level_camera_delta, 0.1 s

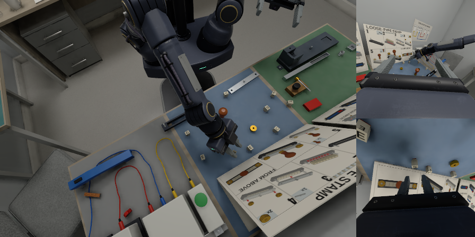R 132 636 136, 55 77 -33, 51 0 86, 32. L 266 413 505, -31 7 -95, -93 -23 28, 110. Camera 705, -11 92 38, 99 12 0

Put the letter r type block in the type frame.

R501509499 L500500500500500500500
